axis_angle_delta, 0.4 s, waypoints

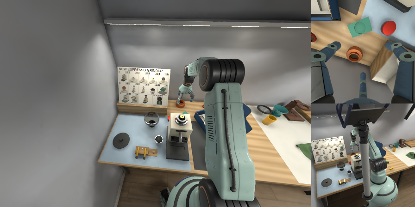R 565 -204 971, 1 0 -100, 50 87 0, 117, tips 0 -67 147, 58 33 147, -58 33 147. Base. Camera 47 187 1557, 66 -20 -72, -29 -96 0

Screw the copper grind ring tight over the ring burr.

position: 6.7 -4.1 -6.7; rotation: -0.04 -0.04 1.00 25.9; gripper: 11.8; thumb: 0.0 0.0 0.0; index: 0.0 0.0 0.0; middle: -0.1 0.0 0.0
base: 0.0 0.0 0.0
